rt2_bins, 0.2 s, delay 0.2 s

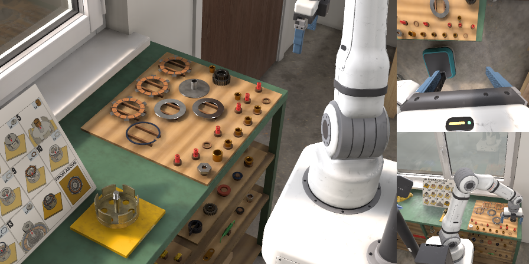R 272 -383 270, 0 0 -100, 0 -100 0, 110. Base. Camera -52 1027 1192, 30 -69 -66, -91 -41 2

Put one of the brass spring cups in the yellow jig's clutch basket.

0 127 128 128 128 128 128 0 137 129 119
